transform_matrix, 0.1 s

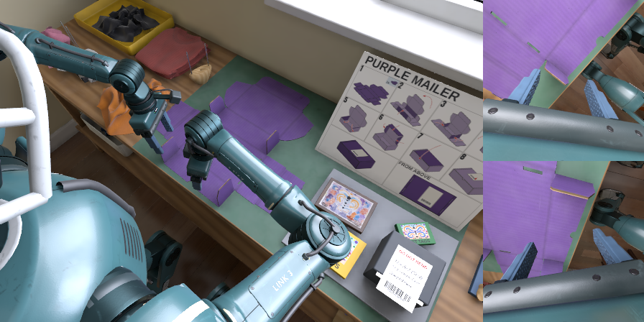R 365 57 815, 0 20 -98, -91 -41 -8, 91. L 367 208 824, 0 -19 -98, -88 -46 8, 72. Base. Camera 147 -280 1480, 38 35 -85, 63 -78 -4
right matrix: 0.423 -0.906 -0.001 0.365 -0.887 -0.414 0.202 0.057 -0.184 -0.084 -0.979 0.815; gripper: 0.091
left matrix: 0.472 -0.882 0.004 0.367 -0.866 -0.464 -0.187 0.208 0.167 0.085 -0.982 0.824; gripper: 0.072
base: 0.000 0.000 0.000

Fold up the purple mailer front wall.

right matrix: 0.164 -0.986 -0.025 0.365 -0.967 -0.165 0.196 0.078 -0.198 -0.008 -0.980 0.791
left matrix: 0.216 -0.976 0.001 0.367 -0.967 -0.214 -0.139 0.209 0.136 0.029 -0.990 0.819; gripper: 0.088
